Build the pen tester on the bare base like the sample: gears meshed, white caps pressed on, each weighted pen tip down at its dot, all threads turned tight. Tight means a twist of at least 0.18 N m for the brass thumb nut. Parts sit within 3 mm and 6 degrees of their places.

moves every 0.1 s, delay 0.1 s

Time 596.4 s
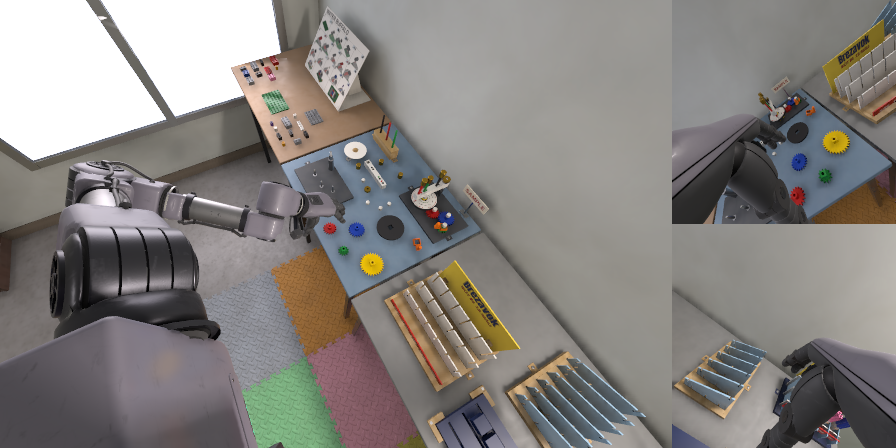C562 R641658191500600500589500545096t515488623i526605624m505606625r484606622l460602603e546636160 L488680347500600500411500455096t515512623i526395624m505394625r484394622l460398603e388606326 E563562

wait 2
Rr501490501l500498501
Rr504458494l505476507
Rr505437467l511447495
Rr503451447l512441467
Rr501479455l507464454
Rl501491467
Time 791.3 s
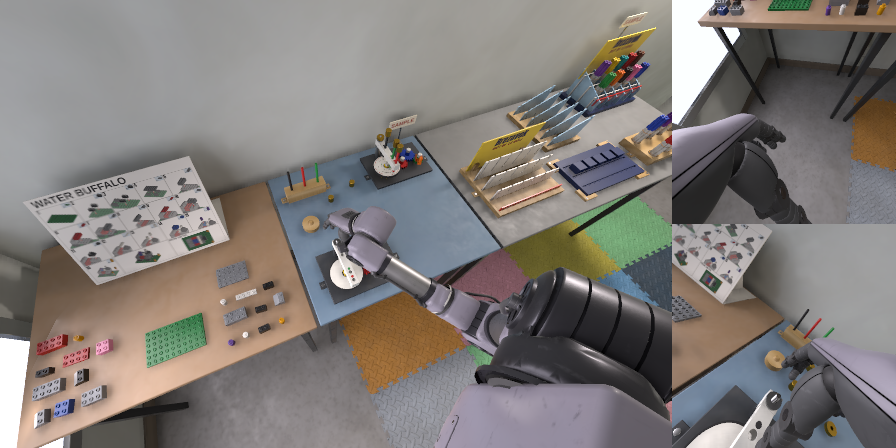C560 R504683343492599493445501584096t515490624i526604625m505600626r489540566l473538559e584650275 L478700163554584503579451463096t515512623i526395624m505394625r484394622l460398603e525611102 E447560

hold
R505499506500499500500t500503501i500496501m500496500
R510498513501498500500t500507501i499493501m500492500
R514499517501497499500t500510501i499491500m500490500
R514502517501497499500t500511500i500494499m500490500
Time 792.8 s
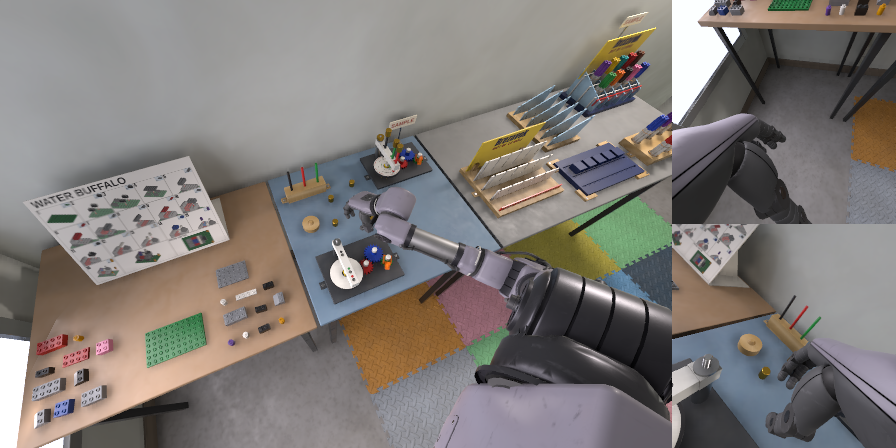C560 R520690364495600498436498577040t515519625i523575626m505573626r489540566l473538559e602635296 L478700163554584503579451463096t515512623i526395624m505394625r484394622l460398603e525611102 E447560

R512510515502497500500t500501500i500498500m500499500r500499500l500500501
R513510516502497500500m500501501r500500501
R513509516502497499500r500500501l500500501
R512509515
R512509515501498499500
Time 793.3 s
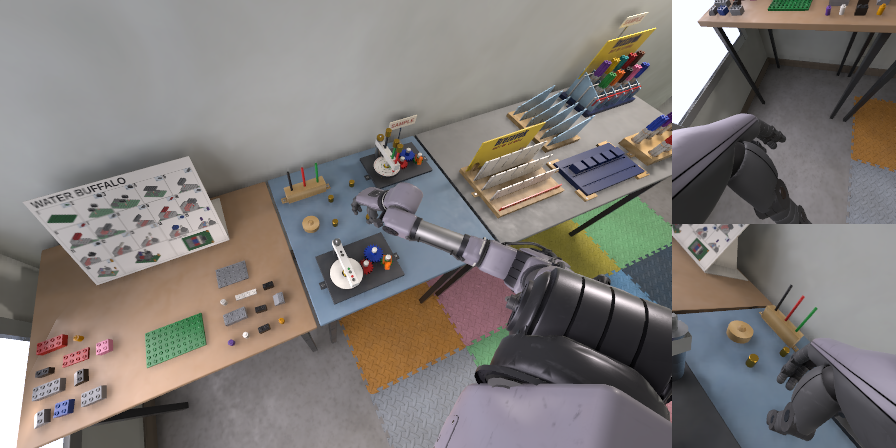C560 R526695372496600501432497573037t515521624i523572626m505572625r489540566l473538560e604632300 L478700163554584503579451463096t515512623i526395624m505394625r484394622l460398603e525611102 E447560

R512510515502497500500
R512510515502497500500
R511509514502497499500
R507505509
hold
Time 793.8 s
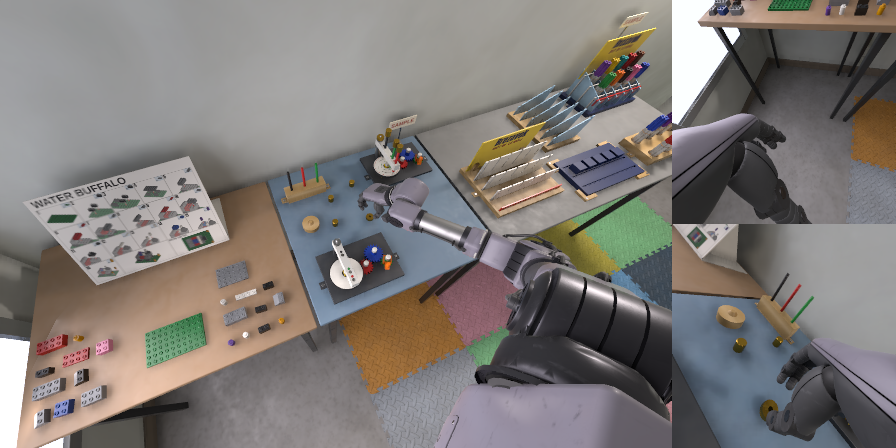C560 R532700379497600503429496570037t515521625i523572626m505572625r489540566l473538560e603631303 L478700163554584503579451463096t515512623i526395624m505394625r484394622l460398603e525611102 E447560

hold
hold
hold
R499513499
R499525498
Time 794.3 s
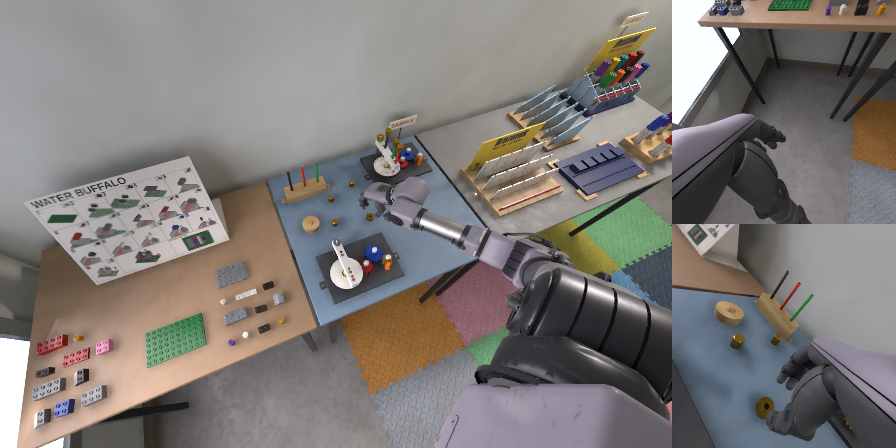C560 R533701380497600503429496570037t515521625i523572626m505572625r489540566l473538560e602632302 L478700163554584503579451463096t515512623i526395624m505394625r484394622l460398603e525611102 E447560

R499527497
R500520499
R501512500
hold
Rt500501500
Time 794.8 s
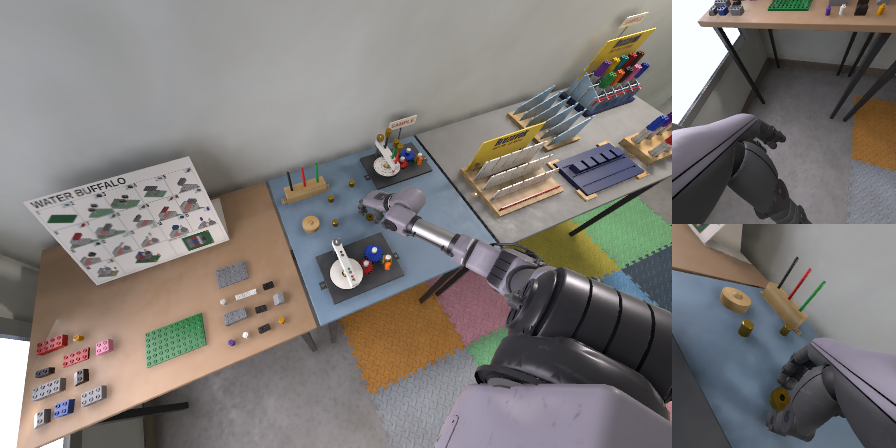C560 R532710379497600503428496570038t515520624i523572626m505572625r489540566l473538560e597636299 L478700163554584503579451463096t515512623i526395624m505394625r484394622l460398603e525611102 E447560

hold
Rt500503500i500498500m500498500
R501503499t500505499i500497499m500498499l500500499
R501504499500500501500t500510499i500495499m500496499r500500498l500500497
Rt501517497i499492498m500493498r500500497
R500504500t502523494i499490498m500491497r500500497l500500497
Rt502520494i499491498m500492497r500500497l500500498
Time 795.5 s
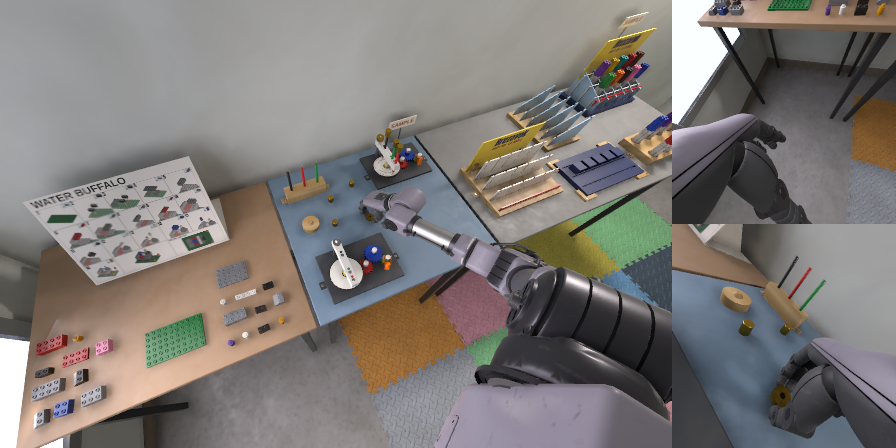C560 R533710379497600503428496570021t515530623i522566624m505566624r489540563l473538557e597636299 L478700163554584503579451463096t515512623i526395624m505394625r484394622l460398603e525611102 E447560

R499501499i499490498m500492498r500500497l500500498
R497488496i499489497r500500497l500500498
R494473492m500491498r500500497l500500498
R487461484t502518495i499489497m500491497r500501497l500501498
R480459476l500501498
